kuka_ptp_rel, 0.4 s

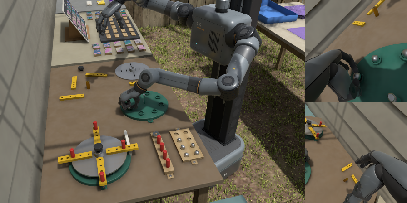R joints 59 86 -28 122 81 -87 51, 549 -265 339, 0 0 -100, 100 0 0, 96, tips 17 -13 122, 29 106 123, 6 107 125, -18 107 121. L joints 56 37 -65 95 46 -57 37, 622 -13 23, -1 1 -100, -82 57 1, 5, tips 16 -31 107, 25 -60 109, 6 -45 63, -13 -42 57. Torso joints 566. Base. Camera 1182 963 871, -48 -66 -58, -81 59 0

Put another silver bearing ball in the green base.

R: PTP_REL {A1 -0.04, A2 0.02, A3 0.01, A4 -0.04, A5 0.02, A6 0.04, A7 -0.05}
L: PTP_REL {A1 -0.07, A2 -0.27, A3 -0.14, A4 -0.35, A5 -0.20, A6 0.18, A7 0.01}
L: GRIP(0.0)
L: SET_thumb({thumb_x -0.3, thumb_y 2.7, thumb_z 1.4})
L: SET_index({index_x -0.1, index_y -0.7, index_z 0.9})
L: SET_ring({ring_x -0.2, ring_y -1.4, ring_z -0.3})
